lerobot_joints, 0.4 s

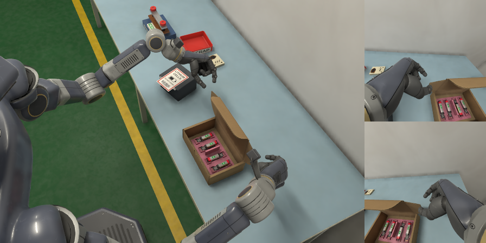R joints 29 47 -29 80 50 -70 34, 649 -153 205, 13 71 -69, 98 -18 0, 18, tips 14 24 124, 15 70 125, 7 44 74, -10 40 66, -21 39 60. L joints 38 52 -38 76 59 -67 31, 650 190 204, 12 -71 -70, -99 -16 0, 16, tips 15 -25 124, 15 -69 125, 7 -43 74, -10 -40 66, -22 -39 60. Torso joints 586. Base. Camera 255 -449 1032, 24 52 -82, 91 -42 -1
{"right_j1.pos": 28.8, "right_j2.pos": 47.3, "right_j3.pos": -28.9, "right_j4.pos": 79.6, "right_j5.pos": 49.6, "right_j6.pos": -69.5, "right_j7.pos": 33.9, "right_grip.pos": 18, "right_thumb_x.pos": 14.5, "right_thumb_y.pos": 24.1, "right_thumb_z.pos": 124.3, "right_index_x.pos": 15.2, "right_index_y.pos": 69.6, "right_index_z.pos": 125.5, "right_middle_x.pos": 6.5, "right_middle_y.pos": 43.7, "right_middle_z.pos": 74.3, "right_ring_x.pos": -9.8, "right_ring_y.pos": 39.7, "right_ring_z.pos": 65.6, "right_little_x.pos": -21.0, "right_little_y.pos": 38.8, "right_little_z.pos": 59.8, "left_j1.pos": 37.6, "left_j2.pos": 51.7, "left_j3.pos": -37.6, "left_j4.pos": 76.1, "left_j5.pos": 59.4, "left_j6.pos": -67.1, "left_j7.pos": 30.8, "left_grip.pos": 17, "left_thumb_x.pos": 15.4, "left_thumb_y.pos": -24.8, "left_thumb_z.pos": 123.7, "left_index_x.pos": 15.3, "left_index_y.pos": -69.1, "left_index_z.pos": 125.0, "left_middle_x.pos": 6.5, "left_middle_y.pos": -43.4, "left_middle_z.pos": 73.9, "left_ring_x.pos": -9.6, "left_ring_y.pos": -39.8, "left_ring_z.pos": 66.4, "left_little_x.pos": -21.6, "left_little_y.pos": -39.3, "left_little_z.pos": 59.9, "t1.pos": 585.8, "forward.pos": 0.0, "left.pos": 0.0, "turn_left.pos": 0.0}

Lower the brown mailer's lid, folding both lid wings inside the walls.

{"right_j1.pos": 27.4, "right_j2.pos": 45.7, "right_j3.pos": -29.8, "right_j4.pos": 79.9, "right_j5.pos": 47.6, "right_j6.pos": -67.8, "right_j7.pos": 34.8, "right_grip.pos": 10, "right_thumb_x.pos": 15.1, "right_thumb_y.pos": 29.5, "right_thumb_z.pos": 124.3, "right_index_x.pos": 15.3, "right_index_y.pos": 64.1, "right_index_z.pos": 125.5, "right_middle_x.pos": 6.5, "right_middle_y.pos": 43.9, "right_middle_z.pos": 74.4, "right_ring_x.pos": -9.8, "right_ring_y.pos": 39.7, "right_ring_z.pos": 64.8, "right_little_x.pos": -21.4, "right_little_y.pos": 39.6, "right_little_z.pos": 59.3, "left_j1.pos": 36.4, "left_j2.pos": 50.0, "left_j3.pos": -38.3, "left_j4.pos": 76.4, "left_j5.pos": 57.9, "left_j6.pos": -65.2, "left_j7.pos": 31.2, "left_grip.pos": 12, "left_thumb_x.pos": 15.4, "left_thumb_y.pos": -27.3, "left_thumb_z.pos": 123.7, "left_index_x.pos": 15.3, "left_index_y.pos": -65.1, "left_index_z.pos": 125.0, "left_middle_x.pos": 6.5, "left_middle_y.pos": -43.8, "left_middle_z.pos": 73.3, "left_ring_x.pos": -9.6, "left_ring_y.pos": -39.7, "left_ring_z.pos": 66.4, "left_little_x.pos": -21.4, "left_little_y.pos": -39.4, "left_little_z.pos": 59.4, "t1.pos": 585.7, "forward.pos": 0.0, "left.pos": 0.0, "turn_left.pos": 0.0}
